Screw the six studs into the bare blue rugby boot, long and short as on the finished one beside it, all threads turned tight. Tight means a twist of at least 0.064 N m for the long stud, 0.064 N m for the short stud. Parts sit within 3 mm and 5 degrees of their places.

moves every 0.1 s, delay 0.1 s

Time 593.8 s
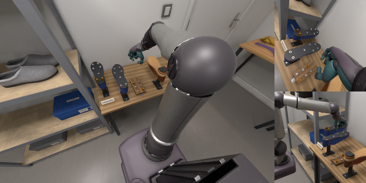C553 R502599382500600500420500561015t517526607i517568608m506544574r490540566l479539560e531529282

Re499522496
Re499519497
Re499517498
Re499515498
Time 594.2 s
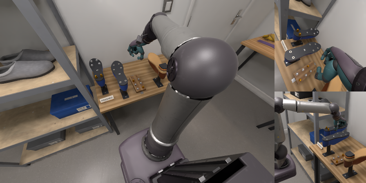C553 R502591382500600500421500561015t517526607i517568608m506544574r490540566l479539560e530529281

R500501499e500514499
Re500513499
hold
Re500509500
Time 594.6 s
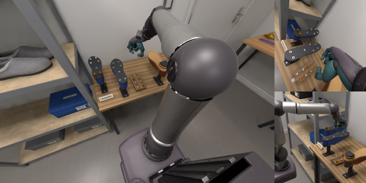C553 R502587382500600500420500561015t517526607i517568608m506544574r490540566l479539560e530529280

hold
Re500508500
R501500499
hold
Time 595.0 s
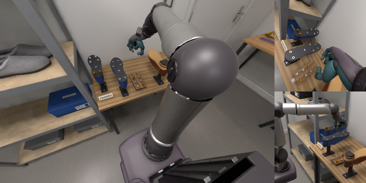C553 R502584382500600500420500561015t517526607i517568608m506544574r490540566l479539560e530529280

hold
hold
R497510508500497500500
R494521517500493500500
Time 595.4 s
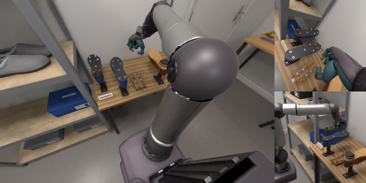C553 R502584382500600500420500561015t517526607i517568608m506544574r490540566l479539560e530529280

R490535527500490500500
R488545532500489500500
R487554532500489500500
R489559528500489500500
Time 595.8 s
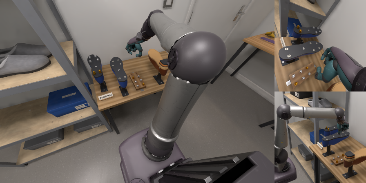C553 R499595391500600500415500552015t517526607i517568608m506544574r490540566l479539560e533530290

R491563520501489500500
R495565513501489500500
R497567506501489500500
R499567503500489500500
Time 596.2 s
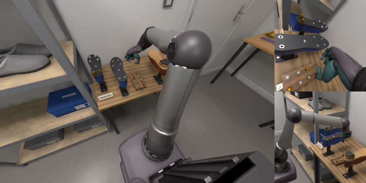C553 R496615397500600500409500541015t517526607i517568608m506544574r490540566l479539560e536536305

R500564500500489500500
R500558499500489500500
R500548499501489500500
R500538499501489501500
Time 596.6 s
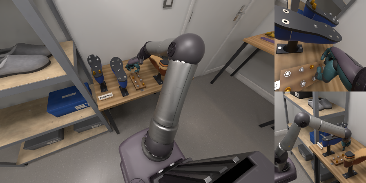C553 R495635398500600500404500529015t517526607i517568608m506544574r490540566l479539560e540542316

R500524499
hold
R501504499500498500500
hold
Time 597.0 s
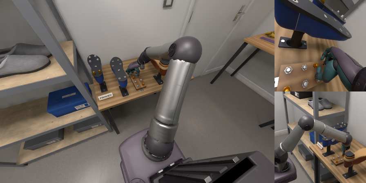C553 R495643398499600500402499522015t517526607i517568608m506544574r490540566l479539560e543546322

hold
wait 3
R501501499500506500500
R502501500500512500500
R502501499500517500500
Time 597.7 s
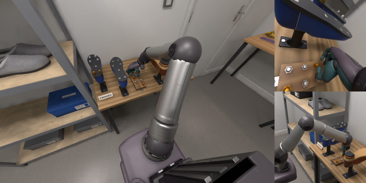C553 R496644398500600500402500522015t517526607i517568608m506544574r490540566l479539560e543547322

R501500499500519500500
R501500499500520500500
R501500499501520500500
R501500499501520500500
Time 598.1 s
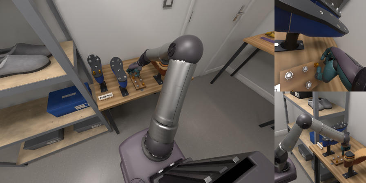C553 R496644398500600500409500541015t517526607i517568608m506544574r490540566l479539560e541544318

R500501499500518500500
R500507499500513500500
R501513499
R500517499
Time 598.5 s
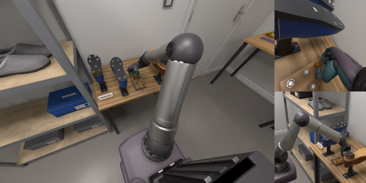C553 R496645398500600500419500558015t517526607i517568608m506544574r490540566l479539560e539541315

R500517499
R500515499
R501512500
R501509500
